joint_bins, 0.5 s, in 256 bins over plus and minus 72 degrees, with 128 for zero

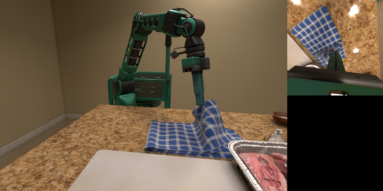R joints -50 26 -17 79 -21 61 -3, 770 407 1020, 14 16 -98, -85 53 -3, 3. Camera 1426 323 1207, -95 -20 -25, -20 98 0

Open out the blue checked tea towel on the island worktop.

151 123 138 115 101 155 107 0
